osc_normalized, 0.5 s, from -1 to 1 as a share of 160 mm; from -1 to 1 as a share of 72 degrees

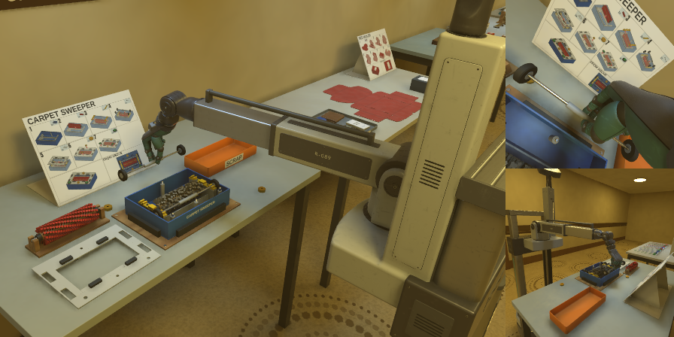R 835 123 128, -19 1 -98, 98 1 -19, 7, tips 15 38 121, 23 60 122, 6 60 123, -8 28 64, -17 30 57. Base. Camera -285 1101 912, 52 -71 -48, -78 -62 8

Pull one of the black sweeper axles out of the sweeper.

[0.498, -0.055, -0.328, 0.009, -0.127, 0.001, 1.00, 0.000, 0.000, 0.000, 0.000, 0.000, 0.000, 0.000, 0.000, 0.000, 0.000, 0.000, 0.000, 0.000, 0.000, 0.000, 0.000, 0.000, 0.000]
